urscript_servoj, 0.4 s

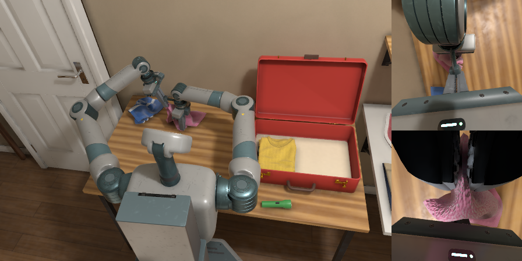R joints 91 2 -93 75 92 -82 -2, 641 117 776, 2 10 -99, 96 -27 0, 3. L joints 96 40 -76 92 102 -93 -44, 650 185 938, 5 -27 -96, -98 15 -10, 4. Torso joints 527. Base. Camera -574 -287 2050, 67 18 -72, 15 -98 -11
servoj([1.5872, 0.0335, -1.6150, 1.3048, 1.6000, -1.4301, -0.0264]) # right
rq_move(250) # right
servoj([1.6685, 0.6989, -1.3196, 1.6135, 1.7739, -1.6268, -0.7766]) # left
rq_move(248) # left
set_torso([0.527])
set_base([0.000, 0.000, 0.0000])

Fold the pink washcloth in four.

servoj([1.5831, 0.0327, -1.6172, 1.2980, 1.5954, -1.4263, -0.0331]) # right
rq_move(253) # right
servoj([1.6683, 0.6986, -1.3193, 1.6117, 1.7747, -1.6265, -0.7757]) # left
rq_move(251) # left
set_base([0.000, 0.000, 0.0002])
